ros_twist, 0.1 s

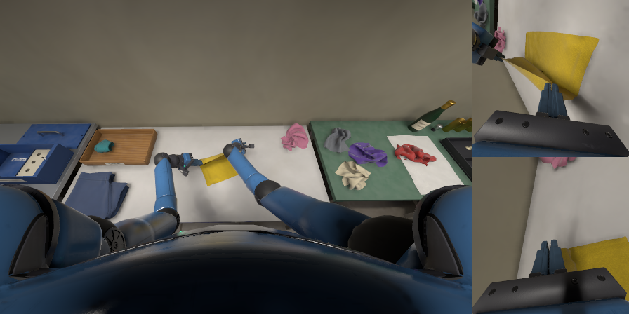R 659 -51 120, 63 -35 -69, -77 -36 -52, 6. L 534 216 118, 31 -64 -71, -30 64 -71, 2. Base. Head 0 60. Camera 98 1 946, 50 0 -87, 0 -100 0

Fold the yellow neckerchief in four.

right_twist: {linear: {x: -0.031, y: -0.016, z: -0.023}, angular: {x: 0.00, y: 0.00, z: 0.00}}
right_gripper: {position: 0.003}
left_twist: {linear: {x: -0.027, y: -0.016, z: -0.023}, angular: {x: 0.00, y: 0.00, z: 0.00}}
left_gripper: {position: 0.003}
cmd_vel: {linear: {x: 0.000, y: 0.000}, angular: {z: 0.00}}
head: {pan: 0.00, tilt: 0.00}
